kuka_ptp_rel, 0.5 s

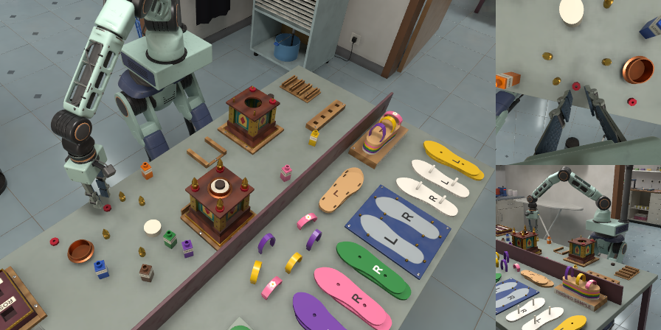R joints 46 51 -22 84 23 49 -105, 315 -496 846, 0 0 -100, 50 -87 0, 31. Torso joints 354. Base. Camera 1030 -713 1746, -41 52 -75, 73 68 6

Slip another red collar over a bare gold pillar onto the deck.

PTP_REL {A1 -0.61, A2 2.05, A3 -0.81, A4 1.31, A5 2.67, A6 -2.70, A7 7.00}
